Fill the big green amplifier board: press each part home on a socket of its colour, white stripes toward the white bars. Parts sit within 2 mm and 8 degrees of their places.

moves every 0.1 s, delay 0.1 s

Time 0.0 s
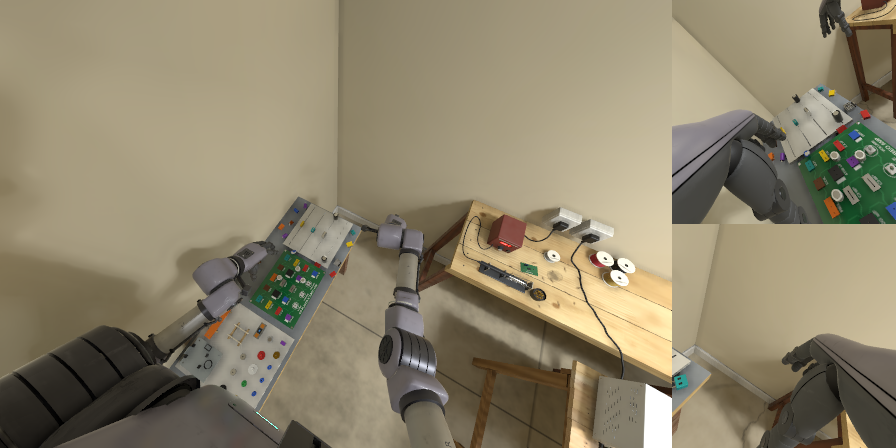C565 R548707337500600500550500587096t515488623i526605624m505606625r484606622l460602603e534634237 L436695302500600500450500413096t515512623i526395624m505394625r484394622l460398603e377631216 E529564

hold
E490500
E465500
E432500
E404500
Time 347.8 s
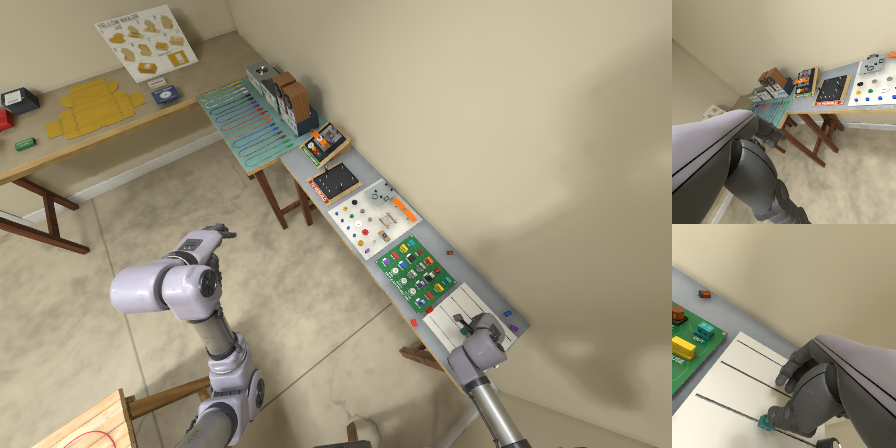C564 R622709257501600500586499551025t515527624i522567625m505567625r489540566l473537559e604626169 L432637298493600506495505400096t515512623i526395624m505394625r484394622l460398603e451649222 E494564

R502516489500494500500
R501516496500497500500
R500512500
hold
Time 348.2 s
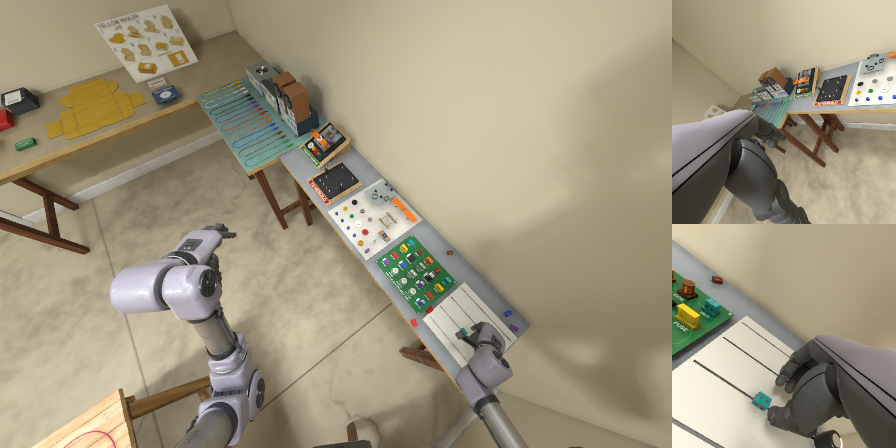C564 R622715252500600500582500558025t515527624i522567625m505567625r489540566l473537559e603625167 L432637298493600506495505400096t515512623i526395624m505394625r484394622l460398603e451649222 E494564

hold
hold
R498500503500501501500t500501500
R496502506499501501500
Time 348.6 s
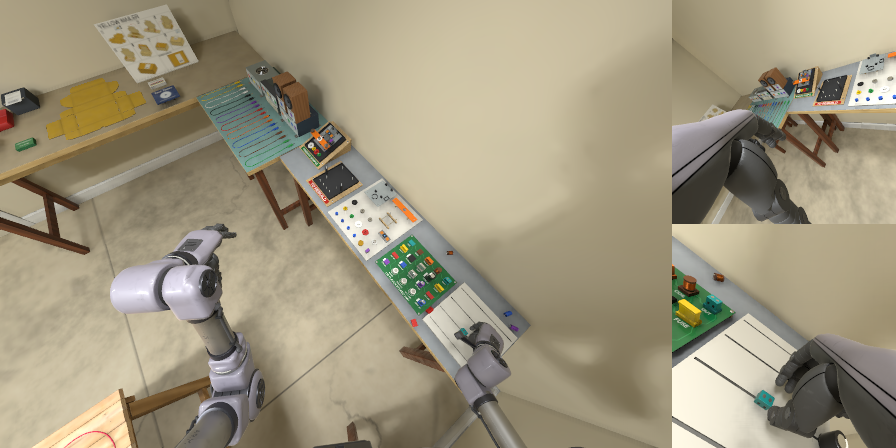C564 R622716253500600500582500558025t515527624i522567625m505567625r489540566l473537559e602626168 L432637298493600506495505400096t515512623i526395624m505394625r484394622l460398603e451649222 E494564

R496507505
R498512502
R500513500
R500511500
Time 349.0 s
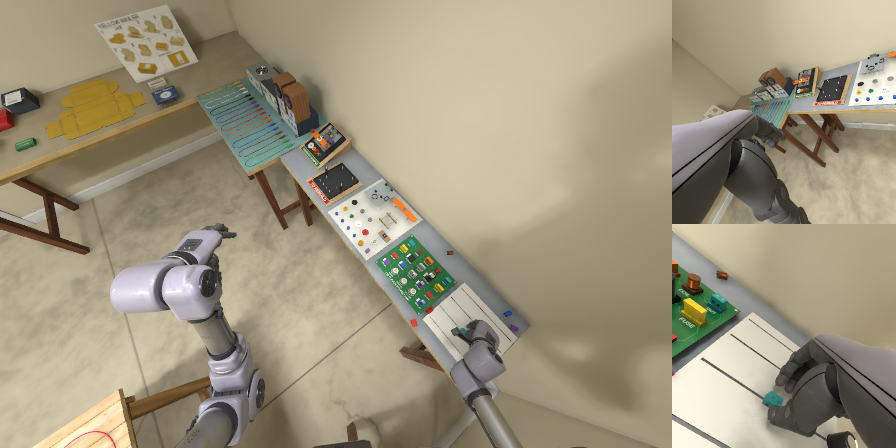C564 R621720254499600499582501557025t515527624i522567625m505567625r489540566l473537559e599630170 L432637298493600506495505400096t515512623i526395624m505394625r484394622l460398603e452649222 E494564

R499507500
R500502500
hold
hold
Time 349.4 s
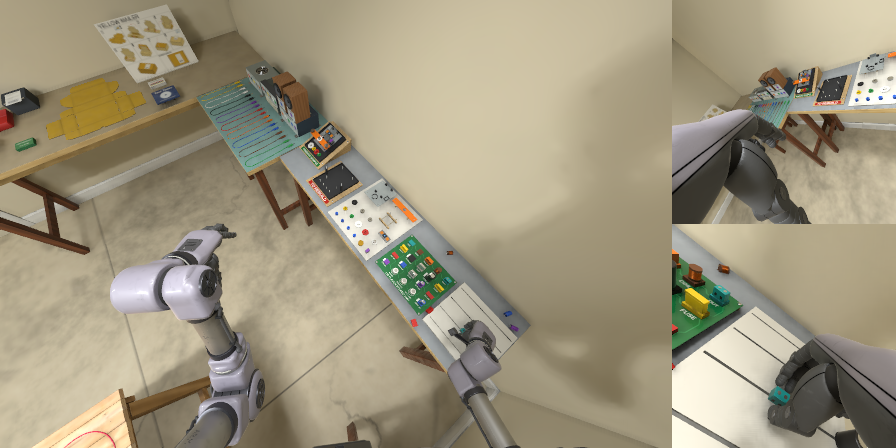C564 R621723254499600499582501557024t515527624i522567625m505567625r489540566l473537559e598631171 L432637298493600506495505400096t515512623i526395624m505394625r484394622l460398603e452649222 E494564

Rt500502500i500498500m500498500
Rt500505500i500495500m500495500
Rt500505500m500495500
Rt500505500i500495500m500495500
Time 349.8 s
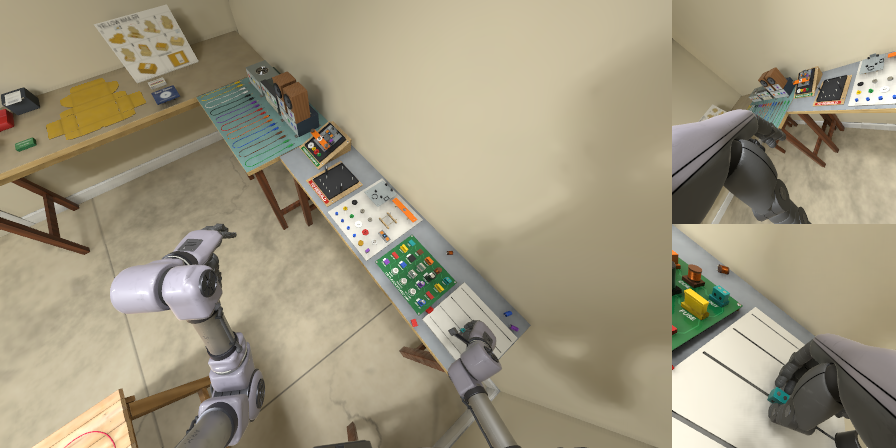C564 R621722254499600499582501557018t515531625i522564625m505563625r489540566l473537559e598631171 L432637298493600506495505400096t515512623i526395624m505394625r484394622l460398603e451649222 E494564

Rt500505500i500495500m500495500
Rt500505500i500495500m500495500
Rt500501500i500499500m500499500
Rt501508497i500497498m500497498r500500499l500500499
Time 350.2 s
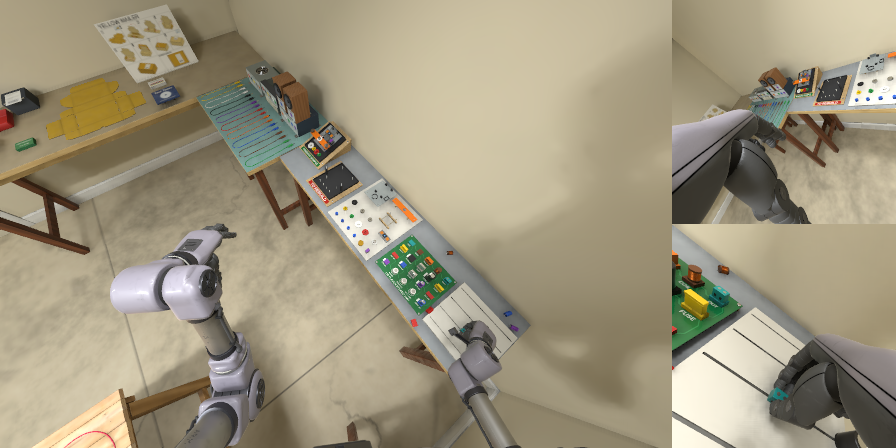C564 R621722254499600499582501557011t515533625i522560626m505559626r489540566l473537559e598631171 L432637298493600506495505400096t515512623i526395624m505394625r484394622l460398603e451649222 E494564

Rt501515495i500494498m500494497r500500497l500500497
Rt502518493i499492497m500492496
R500499500i499491497r500500497l500500497
R500493500i499490497m500491496r500500497l500500498
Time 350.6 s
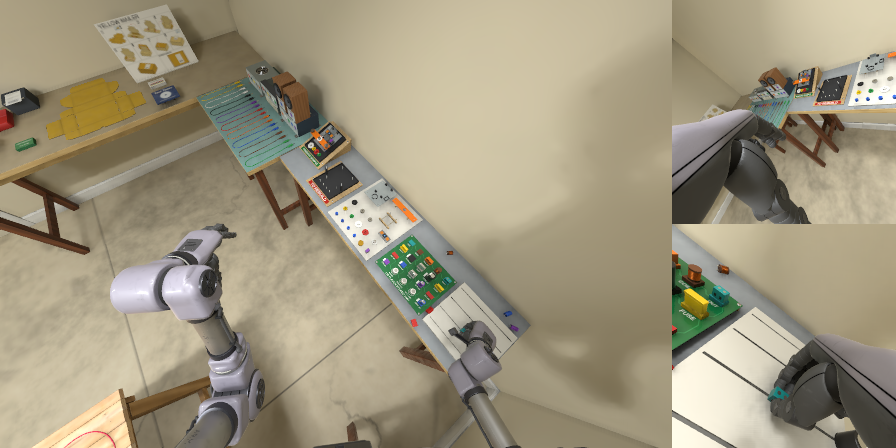C564 R621722254499600499582501557009t515536624i522560625m505559625r489540563l473537557e598631171 L432637298493600506495505400096t515512623i526395624m505394625r484394622l460398603e451649222 E494564

R500486500l500500498
R499479502r500500497l500500498
R497475506
R495477513r500501497l500501498
